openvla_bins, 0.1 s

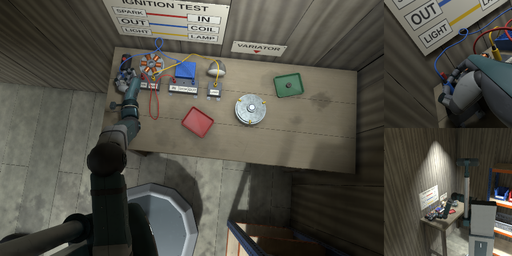R -288 -223 1230, -65 -66 39, 73 -67 8, 0, tips 19 36 105, 19 56 107, 6 45 63. Base. Camera 1222, -1 -17 -98

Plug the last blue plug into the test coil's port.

128 128 130 128 129 127 0 128 128 128 128 128 128 128 128 128 128 128 128
